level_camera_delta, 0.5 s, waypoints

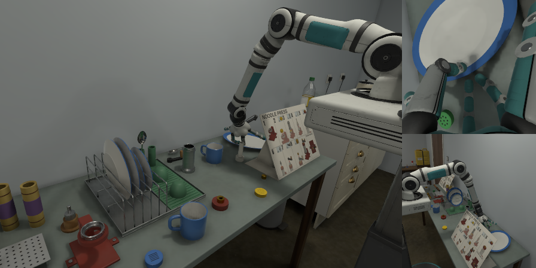R 257 494 1202, 28 82 50, -41 57 -71, 24, tips 0 -20 147, 113 -36 129, 12 16 147, -12 16 147, -112 -36 130. Base. Camera 552, 2 37 93, 100 -6 0

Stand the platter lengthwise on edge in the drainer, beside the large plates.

R509534514501499500501t500500500i500500500m500500500r500500500l499499499 B500500500
